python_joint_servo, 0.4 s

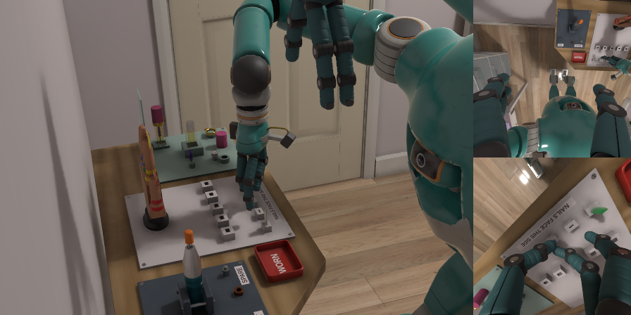R joints 109 83 -79 132 94 -80 21, 398 -218 832, 0 0 -100, 61 79 0, 19, tips 0 -3 143, 12 58 147, -12 8 145. L joints 163 64 -86 85 -48 114 -26, 417 139 1208, 0 0 -100, 0 -100 0, 126, tips 0 75 145, 12 -74 147, -12 -74 147. Torso joints 366. Base. Camera 668 794 1484, -20 -85 -49, -97 25 -5
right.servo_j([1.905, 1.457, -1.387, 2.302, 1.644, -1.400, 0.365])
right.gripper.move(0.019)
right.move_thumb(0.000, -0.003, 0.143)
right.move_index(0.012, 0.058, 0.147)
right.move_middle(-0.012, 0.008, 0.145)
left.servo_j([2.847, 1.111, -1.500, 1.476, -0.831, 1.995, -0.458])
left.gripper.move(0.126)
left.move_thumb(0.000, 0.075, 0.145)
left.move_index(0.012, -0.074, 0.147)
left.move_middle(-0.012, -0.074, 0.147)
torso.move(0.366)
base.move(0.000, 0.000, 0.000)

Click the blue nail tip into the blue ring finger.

right.servo_j([1.968, 1.463, -1.336, 2.241, 1.736, -1.474, 0.307])
right.gripper.move(0.004)
right.move_thumb(0.000, -0.001, 0.141)
right.move_index(0.012, 0.059, 0.147)
right.move_middle(-0.012, 0.005, 0.143)
